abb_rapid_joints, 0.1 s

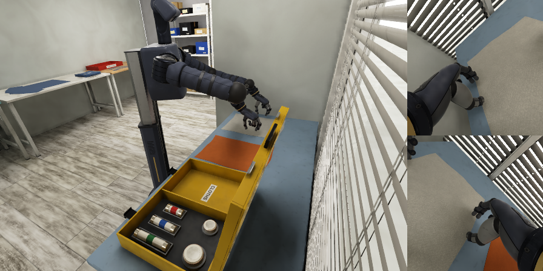R joints 73 17 -109 98 -147 85 -63, 511 -42 43, 2 0 -100, 93 -37 2, 45, tips 15 17 124, 24 77 125, 6 77 125, -10 40 66, -22 39 59. L joints 51 37 -67 78 54 -45 11, 631 170 43, 1 -1 -100, -87 49 -1, 45, tips 15 -17 124, 24 -77 125, 6 -76 125, -10 -40 66, -21 -39 60. Torso joints 754. Base. Camera 248 -1157 622, -3 88 -48, 100 -1 -7
T_ROB_R: MoveAbsJ [72.6,17.2,-109.0,98.0,-146.9,84.8,-62.7], vmax, fine, tool0;
T_ROB_R: g_MoveTo 44.9;
T_ROB_R: Set_thumb [14.9,16.9,123.9];
T_ROB_R: Set_index [23.5,76.8,125.0];
T_ROB_R: Set_middle [6.3,76.8,125.2];
T_ROB_R: Set_ring [-9.9,40.2,66.3];
T_ROB_R: Set_little [-21.5,39.3,59.3];
T_ROB_L: MoveAbsJ [51.5,36.6,-66.8,78.2,54.0,-45.0,11.2], vmax, fine, tool0;
T_ROB_L: g_MoveTo 44.9;
T_ROB_L: Set_thumb [15.1,-16.7,124.1];
T_ROB_L: Set_index [23.8,-76.8,125.3];
T_ROB_L: Set_middle [6.0,-76.5,125.0];
T_ROB_L: Set_ring [-10.0,-40.3,66.4];
T_ROB_L: Set_little [-21.5,-39.5,59.6];
Set_torso [753.8];
Set_base [0.0,0.0,0.0];

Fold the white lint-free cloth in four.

T_ROB_R: MoveAbsJ [73.3,17.0,-109.8,98.0,-146.2,84.4,-62.2], vmax, fine, tool0;
T_ROB_R: g_MoveTo 44.8;
T_ROB_R: Set_thumb [15.0,16.7,123.9];
T_ROB_R: Set_middle [6.2,76.4,125.7];
T_ROB_R: Set_ring [-9.9,40.3,66.3];
T_ROB_R: Set_little [-21.3,39.3,59.1];
T_ROB_L: MoveAbsJ [51.5,36.6,-66.8,78.2,53.9,-45.0,11.3], vmax, fine, tool0;
T_ROB_L: g_MoveTo 45.0;
T_ROB_L: Set_thumb [15.2,-16.5,124.1];
T_ROB_L: Set_index [23.6,-76.3,125.9];
T_ROB_L: Set_middle [6.0,-76.7,125.1];
T_ROB_L: Set_ring [-10.1,-40.8,66.1];
T_ROB_L: Set_little [-21.0,-39.6,59.7];
